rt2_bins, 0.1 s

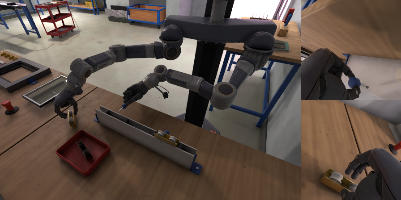R 564 -572 48, 0 0 -100, 65 -76 0, 28, tips 16 27 124, 24 71 125, 6 69 125, -10 40 65, -21 39 59. L 461 -327 81, 97 -24 4, 14 69 71, 7, tips 16 -32 124, 16 -63 125, 7 -45 63, -10 -43 56, -22 -42 51. Base. Camera 934 -25 575, -71 -27 -65, -33 94 -2

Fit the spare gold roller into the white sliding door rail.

0 128 128 125 128 128 128 165 128 128 128 128 128 128 128 128 128 128 128 128 128 128 128 128 128 128 128 128 128 255 128 128 128 128 128 128 128 128 128 128 128 128 128 128 128 128 128 128
